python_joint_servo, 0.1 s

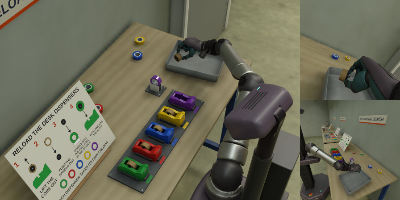R joints 81 64 40 49 33 44 -73, 531 -570 67, 50 9 -86, 85 -24 47, 10, tips 15 30 124, 16 65 126, 7 44 65, -10 42 58, -22 41 53. Torso joints 565. Base. Camera -155 934 1440, 35 -61 -72, -87 -50 0
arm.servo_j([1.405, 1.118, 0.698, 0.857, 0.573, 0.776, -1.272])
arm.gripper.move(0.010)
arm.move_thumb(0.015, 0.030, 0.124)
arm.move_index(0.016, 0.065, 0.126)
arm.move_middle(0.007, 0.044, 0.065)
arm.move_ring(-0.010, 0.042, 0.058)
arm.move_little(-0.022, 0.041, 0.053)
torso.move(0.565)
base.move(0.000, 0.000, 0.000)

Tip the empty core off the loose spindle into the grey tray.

arm.servo_j([1.413, 1.071, 0.706, 0.980, 0.533, 0.617, -1.425])
arm.gripper.move(0.000)
arm.move_thumb(0.016, 0.037, 0.123)
arm.move_index(0.016, 0.058, 0.124)
arm.move_middle(0.007, 0.045, 0.066)
arm.move_little(-0.021, 0.041, 0.053)
